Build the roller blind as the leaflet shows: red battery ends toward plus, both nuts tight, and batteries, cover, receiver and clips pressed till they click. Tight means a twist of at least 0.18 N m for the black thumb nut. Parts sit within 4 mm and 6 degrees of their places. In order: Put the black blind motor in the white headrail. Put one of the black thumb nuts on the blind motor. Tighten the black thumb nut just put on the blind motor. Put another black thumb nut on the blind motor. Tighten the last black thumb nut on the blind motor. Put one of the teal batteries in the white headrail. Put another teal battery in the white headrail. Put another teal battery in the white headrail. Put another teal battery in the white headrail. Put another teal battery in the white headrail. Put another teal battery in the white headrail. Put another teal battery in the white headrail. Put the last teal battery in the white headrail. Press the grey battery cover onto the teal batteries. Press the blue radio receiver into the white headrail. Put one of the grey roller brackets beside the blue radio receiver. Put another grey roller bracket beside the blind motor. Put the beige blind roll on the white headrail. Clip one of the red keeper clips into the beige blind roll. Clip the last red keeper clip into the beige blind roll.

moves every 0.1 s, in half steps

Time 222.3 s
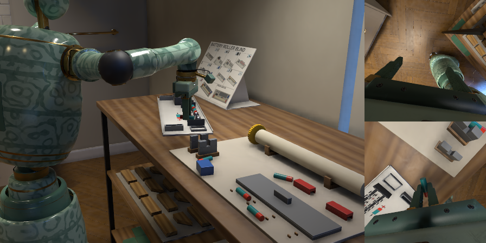C517 R504588552500600500480500402012e458536493 L330580703500600500581500441110e262541683

R499510645502400501500e602510571
R500512643503400499500e603516587
R497516644503398499500e596524595
R498516642503398499500
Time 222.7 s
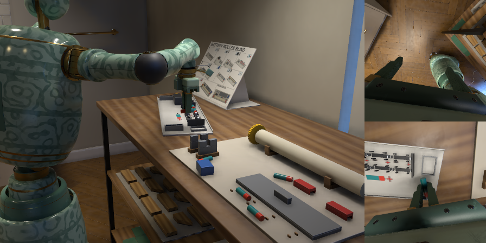C517 R504591582500600500550500414012e479539510 L330580703500600500581500441110e262541683

R498520642502398501500
R500520643502400501500
R499522640503402499500e554534631
R498522633504406497500e539520626
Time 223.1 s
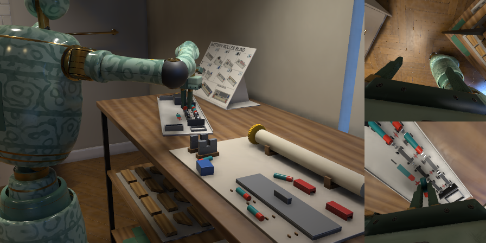C517 R504595611499600500595501468012e494547536 L330580703500600500581500441110e262541683

R499524615502418496500
R500524593501434498500
R501522562503456499500
R500518534503476499500
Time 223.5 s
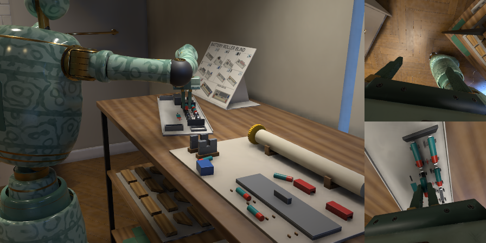C517 R504600628499600500600501509012e498550555 L330580703500600500581500441110e262541683

R500512513501490498500
hold
hold
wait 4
R500504500
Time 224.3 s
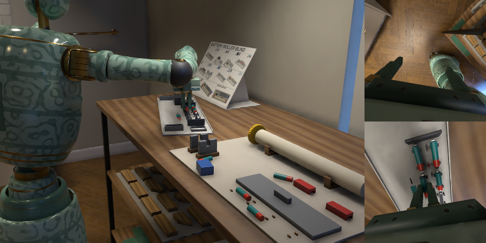C517 R504601629500600500599500512012e498550556 L330580703500600500581500441110e262541683

R500510500
R500514500
R500512500
R500512500
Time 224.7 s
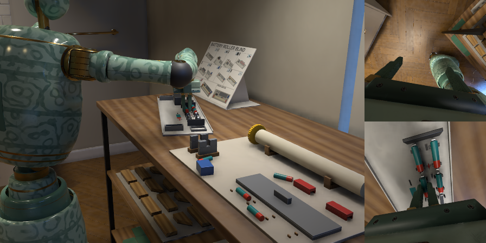C517 R504604629500600500599500512012e498551556 L330580703500600500581500441110e262541683

R501514498
R501518498
R501518498
R501512498
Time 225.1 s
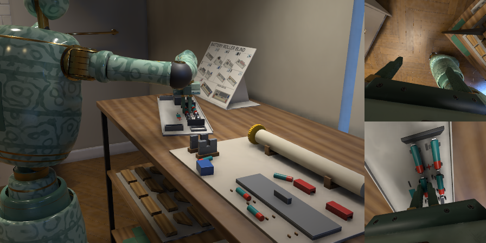C517 R504606629500600501599500511012e498552556 L330580703500600500581500441110e262541683

hold
R501504498
R501496498
R499494497
hold
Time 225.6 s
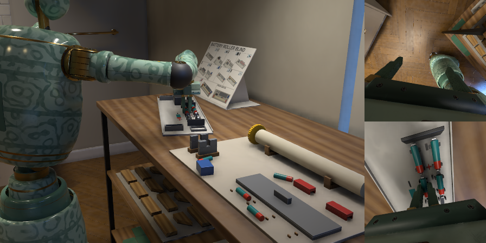C517 R504606629500600500599500512012e498552556 L330580703500600500581500441110e262541683

hold
R500496500
R500498500500500500511
hold
